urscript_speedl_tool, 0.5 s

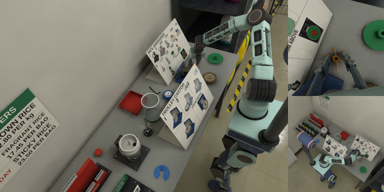R 223 1146 1175, -5 94 33, 100 2 8, 44. Base. Camera 2046, -11 78 61, 99 13 0

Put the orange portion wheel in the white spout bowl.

speedl(in_tool([0.000, 0.000, 0.001, -0.01, 0.00, 0.00]), a=5)
rq_move(219)
set_base([0.000, 0.000, 0.000])
